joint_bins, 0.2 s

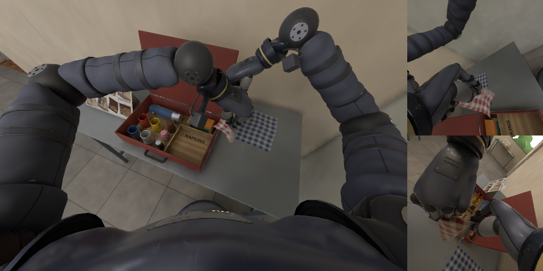R joints 64 43 -43 110 95 -88 -15, 460 -122 403, -6 1 -100, 22 97 0, 0, tips 14 40 125, 25 48 125, 6 50 126, -10 43 56, -22 42 51. L joints 88 17 -78 116 84 -63 -3, 368 -107 389, 18 -3 -98, 16 99 0, 0, tips 14 -41 124, 25 -49 125, 6 -42 123, -10 -43 56, -22 -42 51. Torso joints 830. Base. Head -3 58. Camera 119 -5 727, 53 -3 -85, -5 -100 0

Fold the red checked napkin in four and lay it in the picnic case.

128 128 128 128 128 128 128 0 128 128 128 128 128 128 128 128 128 128 128 128 128 128 128 128 128 128 128 128 128 128 1 128 128 128 128 128 128 128 128 128 128 128 128 128 128 128 128 128 128 128 128 128
